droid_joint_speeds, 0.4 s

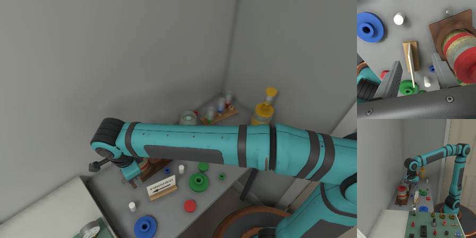R joints -27 -4 107 -5 81 133, 547 226 936, -2 -11 -99, 97 -26 1, 49. Camera 194 389 1595, 46 -50 -73, -75 -67 -2

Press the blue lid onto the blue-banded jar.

[-0.27, -0.12, 0.32, 0.13, -0.30, 0.25, 0.51]
